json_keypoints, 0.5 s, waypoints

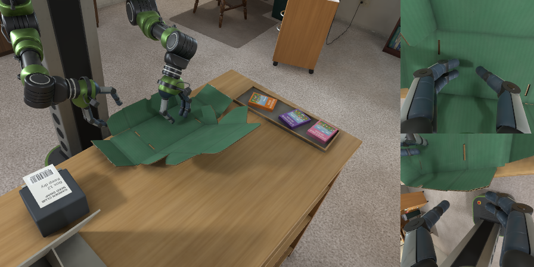R 373 -132 47, 21 54 -82, 2 -84 -54, 66, tips 0 -42 145, 12 41 146, -12 41 146. L 519 34 32, 25 7 -97, -5 -100 -8, 30, tips 0 24 145, 12 -23 146, -12 -23 146. Base. Camera 1101 -571 746, -45 57 -68, 73 68 9
{"right": {"points": [347.7, -196.7, 145.5, 372.1, -96.4, 70.7, 374.2, -168.5, 24.0], "thumb": [0.0, -42.1, 145.4], "index": [11.5, 40.6, 146.4], "middle": [-11.5, 41.2, 146.4]}, "left": {"points": [489.4, 26.2, 148.0, 517.9, 9.1, 30.0, 520.6, 59.0, 34.0], "thumb": [0.0, 24.4, 145.3], "index": [11.5, -23.0, 146.4], "middle": [-11.5, -22.8, 146.4]}, "base": [0.0, 0.0, 0.000]}

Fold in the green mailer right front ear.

{"right": {"points": [347.0, -189.0, 140.6, 372.7, -87.2, 68.3, 375.7, -158.3, 20.3], "thumb": [0.0, -42.7, 145.2], "index": [11.5, 40.5, 146.1], "middle": [-11.5, 41.7, 146.2]}, "left": {"points": [489.5, 26.1, 145.4, 518.0, 8.9, 27.4, 520.6, 59.0, 31.5], "thumb": [0.0, 23.6, 146.1], "index": [11.5, -22.6, 147.0], "middle": [-11.5, -23.0, 147.0]}}
